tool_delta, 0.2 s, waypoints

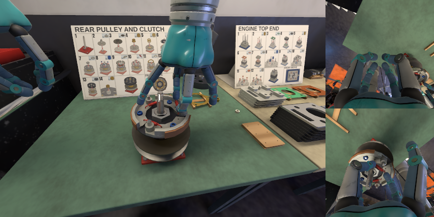R 32 128 189, -5 100 -1, 6 -1 -100, 29, tips 0 -21 122, 75 0 122, 0 21 122, -77 0 122. L -226 84 175, 1 100 0, -3 0 100, 18, tips 0 15 123, 15 0 123, 0 -16 124, -15 0 123. Base. Head -9 38. Camera 272, 0 62 79, 100 0 0

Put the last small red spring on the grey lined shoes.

R501500503500500500485t500506498i501500500m500491496r500500500 L500500500500500500499t500499500i500500501m500500500r500500500 B500500500
